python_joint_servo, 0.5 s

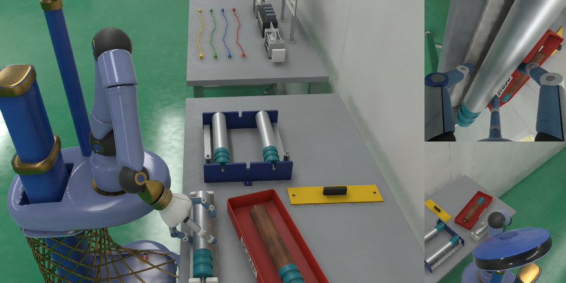R joints 28 12 -42 136 76 46 -128, 344 -288 54, 65 -2 -76, 76 -1 65, 86, tips 0 -51 147, 44 26 147, -44 26 147. Torso joints 453. Base. Camera 350 -1030 913, 2 80 -60, 100 -4 -2
arm.servo_j([0.482, 0.214, -0.734, 2.367, 1.323, 0.805, -2.230])
arm.gripper.move(0.086)
arm.move_thumb(0.000, -0.051, 0.147)
arm.move_index(0.044, 0.026, 0.147)
arm.move_middle(-0.044, 0.026, 0.147)
torso.move(0.453)
base.move(0.000, 0.000, 0.000)

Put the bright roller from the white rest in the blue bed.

arm.servo_j([0.482, 0.212, -0.734, 2.368, 1.323, 0.804, -2.231])
arm.gripper.move(0.048)
arm.move_thumb(0.000, -0.026, 0.147)
arm.move_index(0.030, 0.017, 0.148)
arm.move_middle(-0.028, 0.016, 0.148)
